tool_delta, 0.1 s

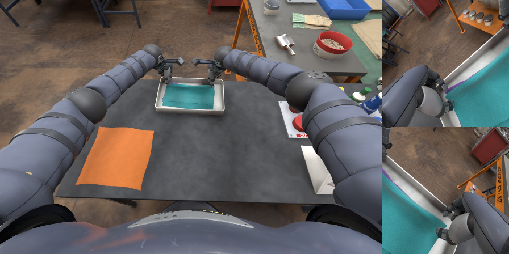R 97 599 595, -1 99 -12, -6 12 99, 14, tips 15 27 124, 15 67 126, 6 44 74, -10 40 66, -21 39 59. L -109 600 606, -1 99 -12, -18 -12 -98, 14, tips 15 -27 125, 15 -68 126, 6 -44 74, -10 -40 66, -22 -40 59. Base. Head 0 60. Camera 1505, 0 87 50, 100 0 0

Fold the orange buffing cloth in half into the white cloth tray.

R499498489499500500500t500500500i500500500m500500500r500500499l499500500 L500502489500500500499t500500500i500501500m500500500r500500499l501500499 B500500500 E500500
